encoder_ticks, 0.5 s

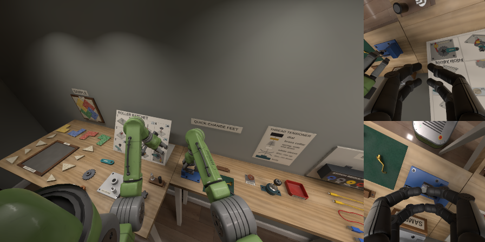R joints -34 21 58 24 47 -131 -35, 528 105 61, 0 0 -100, -45 89 0, 7, tips 19 -12 130, 18 12 130, -18 6 130, -18 -6 130. L joints 23 -13 74 69 81 -147 -58, 529 296 157, 38 -22 -90, 29 95 -10, 10, tips 18 13 147, 18 -13 147, -18 -13 146, -18 13 147. Torso joints 742. Base. Camera 116 30 705, 77 26 -59, 32 -95 0
1660,2291,2710,2324,2587,563,1646,7,19,-12,130,18,12,130,-18,6,130,-18,-6,130,2313,1896,2895,2836,2974,376,1386,10,18,13,147,18,-13,147,-18,-13,146,-18,13,147,742,0,0,2048

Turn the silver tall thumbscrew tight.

1675,2258,2800,2243,2560,604,2185,0,19,-9,129,18,7,128,-18,1,128,-18,-1,128,2314,1896,2897,2834,2975,375,1387,11,18,13,147,18,-13,147,-18,-13,146,-18,13,146,741,0,0,2048
